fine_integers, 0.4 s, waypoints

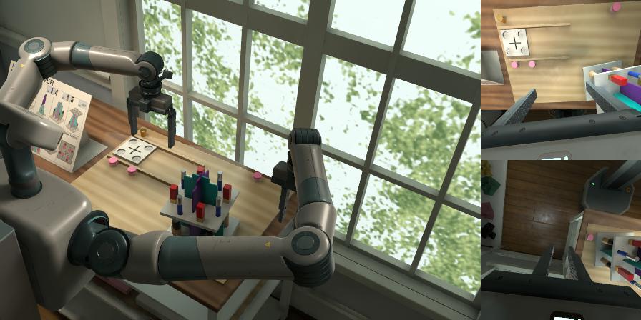R 492 -481 278, -10 -1 -100, 0 100 -1, 36. L 587 61 276, -3 0 -100, 10 -100 0, 128. Base. Camera -517 -853 1372, 68 36 -64, 50 -86 5
49237,-48113,27812,59,-30422,94,3576,58673,6085,27595,-31348,-1546,449,12778,0,0,0

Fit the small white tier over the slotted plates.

49244,-48123,27802,61,-30418,97,3577,68451,19603,25128,-31325,-974,1760,12778,4,-1,6
